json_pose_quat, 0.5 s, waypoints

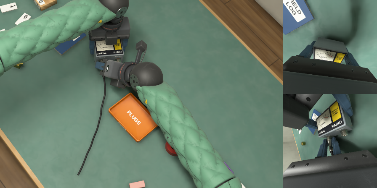R 924 -207 30, 39 63 -68, 31 -78 -54, 17. L 990 -206 29, -8 -2 -100, 37 -93 -1, 85. Camera 286 -305 1184, 45 -3 -89, 21 -97 13
{"right": {"position": [0.924, -0.207, 0.030], "rotation": [0.321, -0.911, -0.086, -0.243], "gripper": 0.017}, "left": {"position": [0.990, -0.206, 0.029], "rotation": [0.004, 0.981, 0.189, -0.040], "gripper": 0.085}}

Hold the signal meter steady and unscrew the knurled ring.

{"right": {"position": [0.923, -0.206, 0.028], "rotation": [-0.059, -0.920, -0.214, -0.322], "gripper": 0.000}, "left": {"position": [0.990, -0.206, 0.027], "rotation": [0.004, 0.981, 0.191, -0.035], "gripper": 0.075}}
